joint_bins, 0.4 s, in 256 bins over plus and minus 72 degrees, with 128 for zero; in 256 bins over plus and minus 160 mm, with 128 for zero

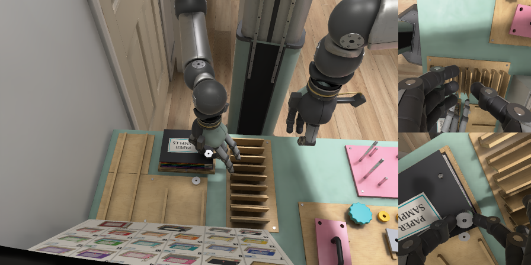R joints -11 3 -20 107 -12 -95 -47, 369 -100 66, 1 0 -100, 19 98 0, 19, tips 0 -20 145, 23 81 144, 0 18 146, -23 79 145. L joints 88 30 -112 127 -72 -16 17, 353 119 217, 1 0 -100, 98 20 1, 15, tips 0 17 145, 23 -16 147, 0 -15 147, -23 -16 147. Torso joints 912. Base. Camera 793 0 783, -55 -17 -82, -26 96 -2

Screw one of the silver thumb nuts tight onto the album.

131 133 116 127 163 127 191 9 128 128 128 128 125 130 128 128 128 128 128 128 128 128 128 128 128 128 128 30 128 128 128 128 128 128 128 128 128 128 128 128 128 128 128 128
